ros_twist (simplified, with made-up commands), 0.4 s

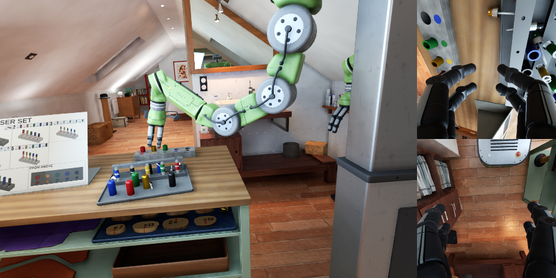R 356 -155 128, 0 0 -100, 0 100 0, 126, tips 18 -74 147, 18 74 147, -18 74 147, -18 -74 147. L 369 664 124, 21 23 -95, -97 -5 -22, 33, tips 18 24 146, 18 -25 146, -18 -24 147, -18 25 147. Base. Camera -585 448 369, 97 -1 -25, -3 -100 -7

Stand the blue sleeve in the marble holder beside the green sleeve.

right_twist: {linear: {x: 0.000, y: 0.000, z: 0.000}, angular: {x: 0.00, y: 0.00, z: 0.00}}
right_gripper: {position: 0.126}
right_thumb: {thumb_x: 0.000, thumb_y: 0.000, thumb_z: 0.000}
right_index: {index_x: 0.000, index_y: 0.000, index_z: 0.000}
right_middle: {middle_x: 0.000, middle_y: 0.000, middle_z: 0.000}
right_ring: {ring_x: 0.000, ring_y: 0.000, ring_z: 0.000}
left_twist: {linear: {x: -0.099, y: -0.032, z: -0.005}, angular: {x: -0.03, y: 0.42, z: -1.22}}
left_gripper: {position: 0.033}
left_thumb: {thumb_x: 0.000, thumb_y: 0.000, thumb_z: 0.000}
left_index: {index_x: 0.000, index_y: 0.000, index_z: 0.000}
left_middle: {middle_x: 0.000, middle_y: 0.000, middle_z: 0.000}
left_ring: {ring_x: 0.000, ring_y: 0.000, ring_z: 0.000}
cmd_vel: {linear: {x: 0.000, y: 0.000}, angular: {z: 0.000}}
